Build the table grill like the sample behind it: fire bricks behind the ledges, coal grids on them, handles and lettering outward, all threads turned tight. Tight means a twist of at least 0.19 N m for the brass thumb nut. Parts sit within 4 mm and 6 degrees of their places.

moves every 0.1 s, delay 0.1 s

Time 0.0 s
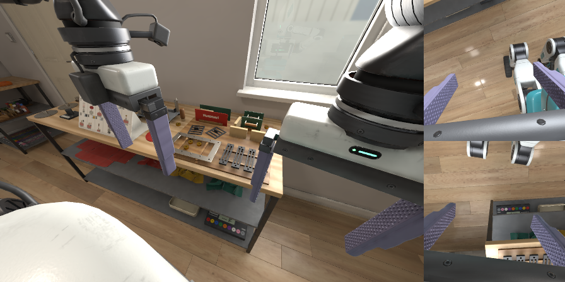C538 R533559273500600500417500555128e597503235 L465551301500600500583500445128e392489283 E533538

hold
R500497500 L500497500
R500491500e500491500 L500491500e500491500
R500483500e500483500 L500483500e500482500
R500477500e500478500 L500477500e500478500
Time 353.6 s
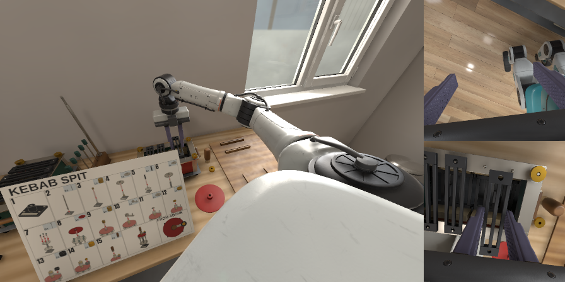C538 R459601369500600499594500533033e529548346 L421550199500600500562500578128e432489125 E448538

R493504501
hold
hold
hold
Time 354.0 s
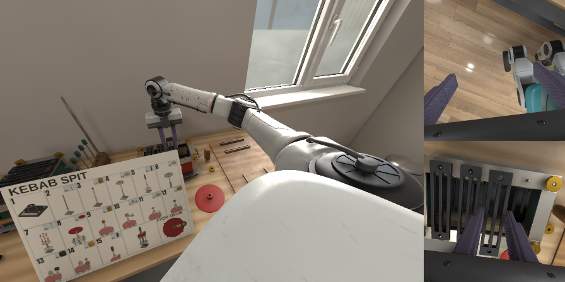C538 R454603370500600500594500533033e524548345 L421550199500600500562500578128e432489125 E448538

R500500500
R499502500501501500500
R499503500
R500504500501500500500
R500504500
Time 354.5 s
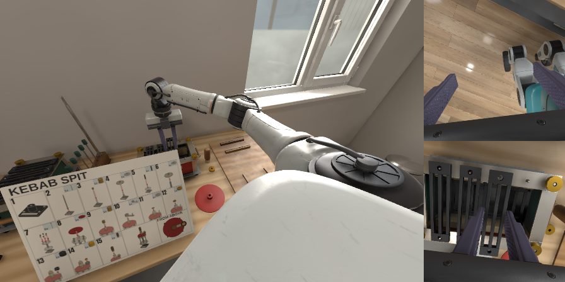C538 R454604370500600501595500532033e524549345 L421550199500600500562500578128e432489125 E448538

R500505500
R500505499
R500505499
R500504500
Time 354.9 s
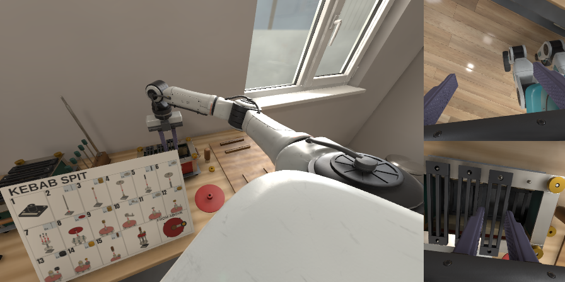C538 R454607370500600501595500532033e525550345 L421550199500600500562500578128e432489125 E448538

R500504500
R500504500
R500504500
R500504500
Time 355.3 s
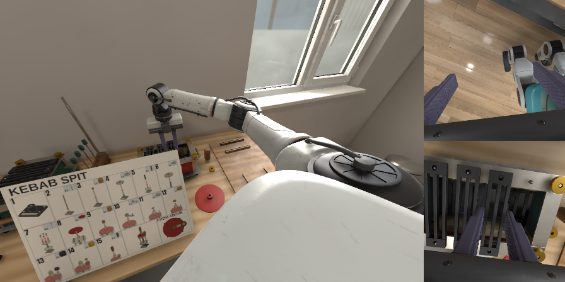C538 R454609370500600501595500532033e525551345 L421550199500600500562500578128e432489125 E448538

R500504500
R501503500
hold
hold
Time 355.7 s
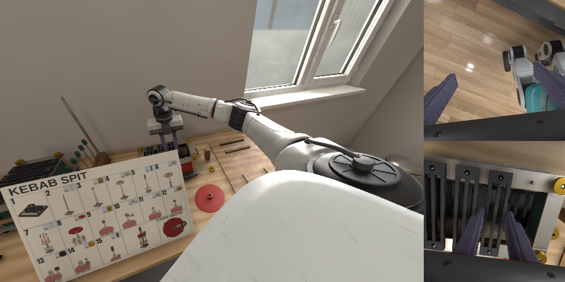C538 R454610370500600501595500532033e525551345 L421550199500600500562500578128e432489125 E448538

R500501500501500500510
R500501500501500500505
hold
hold
hold
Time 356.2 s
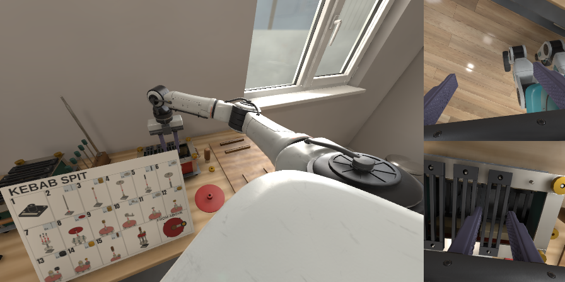C538 R454611370500600501595500532038e525551345 L421550199500600500562500578128e432489125 E448538

hold
R500498500
R500494500
R500484500
